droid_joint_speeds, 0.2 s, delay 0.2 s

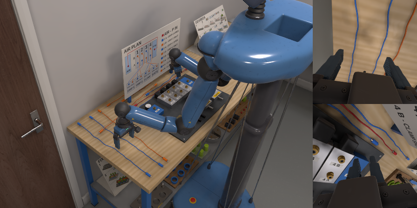R joints -13 15 96 -25 -108 -45, 532 -203 99, 11 -39 -91, 74 -58 33, 24. L joints 38 8 106 0 -114 -38, 385 458 85, 0 0 -100, 0 -100 0, 94. Torso joints 755. Base. Camera -411 1165 1279, 48 -58 -66, -76 -65 2

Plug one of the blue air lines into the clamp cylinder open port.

[0.53, 0.02, -0.17, -0.29, 0.40, -1.32, 0.75, 0.00, 0.00, 0.00, 0.00, 0.00, 0.00, 0.00, 0.000, 0.000, 0.000, 0.00]
